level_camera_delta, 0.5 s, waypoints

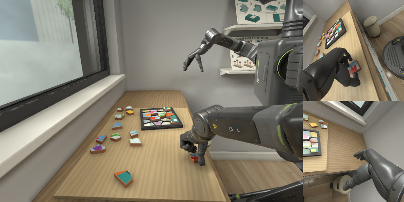R 265 139 1066, 0 100 0, -81 0 59, 96, tips 15 -12 123, 21 106 124, 4 106 125, -13 107 122, -28 104 102. L 149 376 493, 0 100 0, 12 0 -99, 26, tips 17 -18 107, 16 -75 108, 6 -44 74, -10 -40 66, -22 -40 59. Base. Camera 395, -1 31 95, 100 3 0

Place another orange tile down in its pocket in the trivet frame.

R500500500 L500500500500500500491t500495500i501509500m500500500r500500499l500500499 B500500500
